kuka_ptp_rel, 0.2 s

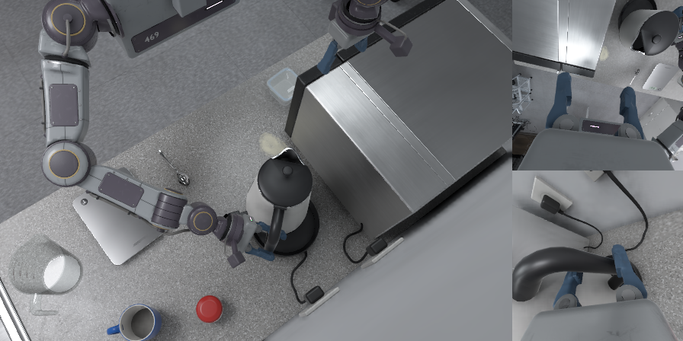R joints 62 39 98 79 8 4 107, 572 -106 162, 70 59 -39, 34 -77 -54, 41. L joints 155 0 34 74 71 -75 -39, 398 145 459, 0 0 -100, 0 -100 0, 72. Torso joints 655. Base. Camera 668 -270 1077, -27 24 -93, 58 81 4

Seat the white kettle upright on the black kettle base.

R: PTP_REL {A1 -0.03, A2 -2.70, A3 0.12, A4 -4.95, A5 -1.03, A6 0.45, A7 0.51}
R: GRIP(32.5)
